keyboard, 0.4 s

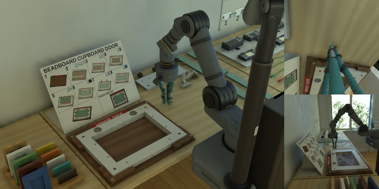R 118 1094 1490, 4 100 1, 99 -4 13, 12. Base. Camera 1906, 0 58 82, 100 0 0

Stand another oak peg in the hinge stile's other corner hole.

> a57 r29 s40 k2 j14 x3
